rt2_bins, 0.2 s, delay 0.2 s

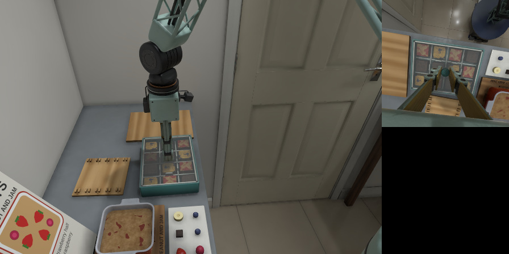R 550 -493 78, 0 0 -100, -2 100 0, 26. Camera 534 184 677, -7 -80 -59, -100 9 0

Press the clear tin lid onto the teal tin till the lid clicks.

0 128 128 128 128 128 128 183
